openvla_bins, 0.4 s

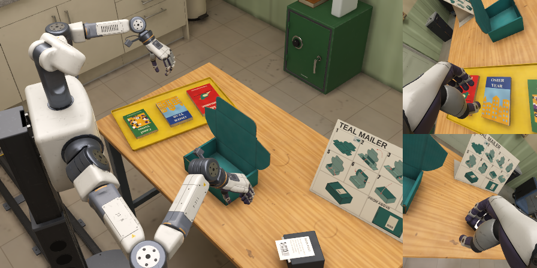R 112 208 1636, 6 73 68, 93 -29 22, 30, tips 16 24 125, 21 69 125, 4 69 125, -12 70 121, -27 72 109. L -170 -275 2181, 7 73 68, -88 -28 39, 34, tips 15 -22 125, 21 -73 126, 4 -70 125, -12 -70 121, -28 -72 109. Base. Camera 1500, -6 -73 -68

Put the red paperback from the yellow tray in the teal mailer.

128 128 128 128 128 128 80 128 128 128 128 128 128 128 128 128 128 128 128 128 128 128 128 128 128 128 128 128 255 127 166 114 128 92 114 129 87 115 128 84 115 123 89 111 128 128 128
